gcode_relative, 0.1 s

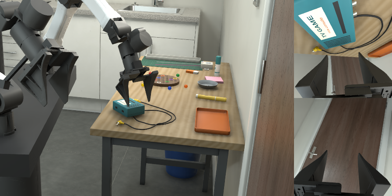R 227 -427 201, 62 -49 -61, 46 86 -21, 75. L 436 -26 64, 31 -51 -80, 91 40 10, 75. Camera 405 -1341 531, 4 94 -33, 100 -3 5

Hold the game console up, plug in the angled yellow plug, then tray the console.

T2 G91 G1 X0.6 Y0.0 Z-1.1 A-0.1 B-0.3 C0.1 S75.0
